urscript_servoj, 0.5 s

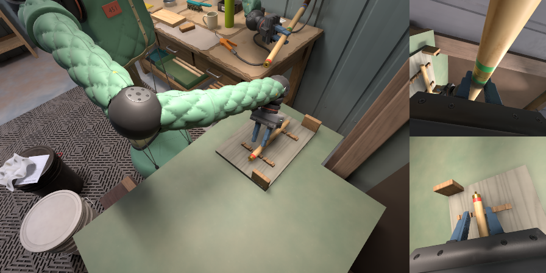R joints 82 20 -107 86 68 -104 -1, 803 -91 92, 3 -60 -80, -94 24 -22, 34. L joints 91 74 -121 124 -61 -34 -131, 734 310 292, 87 -50 1, 0 1 100, 25. Torso joints 757. Camera 909 -563 752, -37 48 -80, 85 51 -9
servoj([1.4278, 0.3459, -1.8671, 1.5085, 1.1883, -1.8080, -0.0234]) # right
rq_move(176) # right
servoj([1.5930, 1.2938, -2.1048, 2.1708, -1.0682, -0.5945, -2.2875]) # left
rq_move(197) # left
set_torso([0.757])

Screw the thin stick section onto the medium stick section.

servoj([1.4220, 0.3499, -1.8692, 1.5069, 1.1817, -1.8005, -0.0230]) # right
servoj([1.5976, 1.2950, -2.1072, 2.1711, -1.0605, -0.5876, -2.3046]) # left
rq_move(255) # left
